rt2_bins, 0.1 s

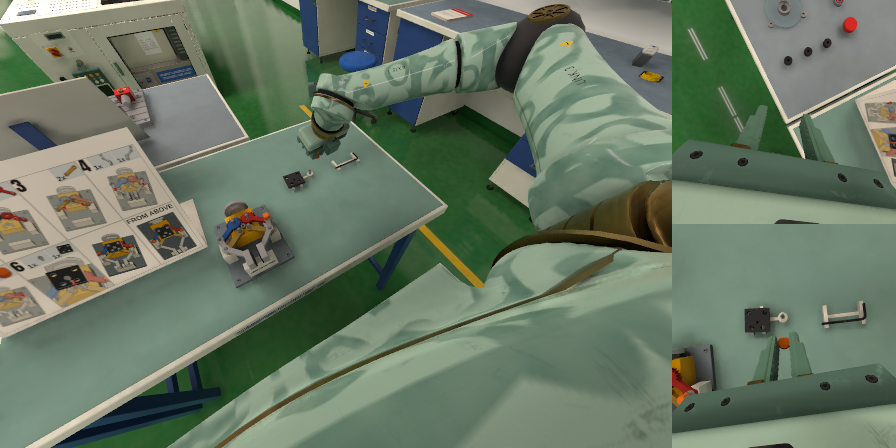R 572 -253 131, 48 0 -88, 9 -99 5, 15. L 279 596 231, 29 36 -89, 79 -61 1, 44. Base. Camera 120 -37 528, 47 -29 -83, -52 -85 0

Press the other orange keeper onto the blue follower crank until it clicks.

0 123 147 128 130 128 137 255 128 128 128 128 128 128 153 128 128 128
